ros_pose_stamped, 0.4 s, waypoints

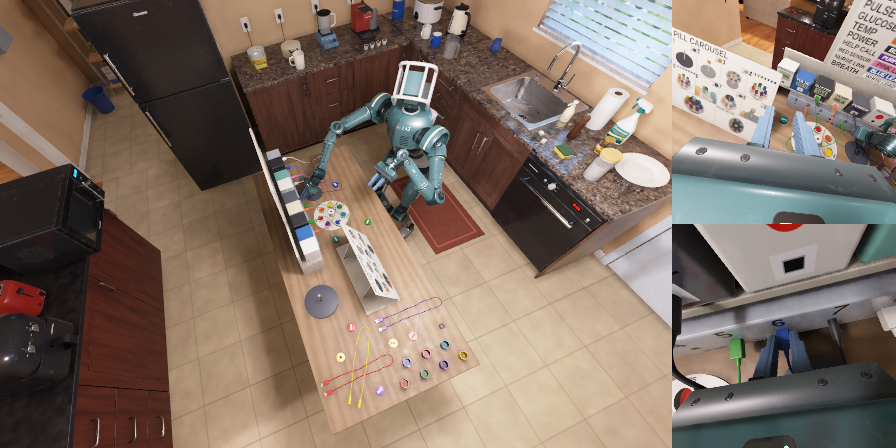R 731 -193 46, 63 -20 -75, -29 -96 1, 17. L 518 221 356, 90 0 -43, -1 -100 0, 27. Base. Camera 1184 902 1508, -28 -46 -84, -78 62 -8
right_pose: {position: {x: 0.7313, y: -0.1932, z: 0.0465}, orientation: {x: 0.926, y: -0.136, z: 0.347, w: 0.056}}
right_gripper: {position: 0.0169}
left_pose: {position: {x: 0.5182, y: 0.2208, z: 0.3559}, orientation: {x: 0.845, y: -0.003, z: 0.535, w: 0.000}}
left_gripper: {position: 0.0270}
base: {forward: 0.0000, left: 0.0000, turn_left: 0.000}

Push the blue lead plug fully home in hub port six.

right_pose: {position: {x: 0.7311, y: -0.1932, z: 0.0473}, orientation: {x: 0.924, y: -0.136, z: 0.353, w: 0.057}}
right_gripper: {position: 0.0324}
left_pose: {position: {x: 0.5195, y: 0.2207, z: 0.3551}, orientation: {x: 0.845, y: -0.003, z: 0.535, w: 0.000}}
base: {forward: 0.0001, left: 0.0000, turn_left: 0.000}
